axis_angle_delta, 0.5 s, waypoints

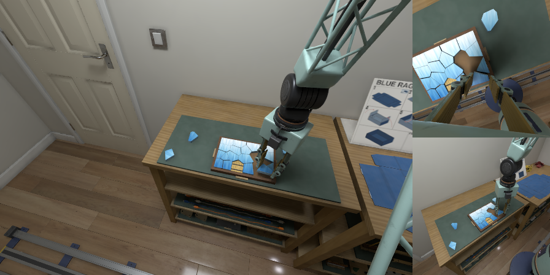R 505 100 76, 1 1 -100, -50 -86 -2, 52. Camera 57 229 674, 66 17 -73, 25 -97 0

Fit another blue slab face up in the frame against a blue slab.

position: -0.4 -0.7 -0.3; rotation: -0.24 0.05 0.97 4.6; gripper: 4.6
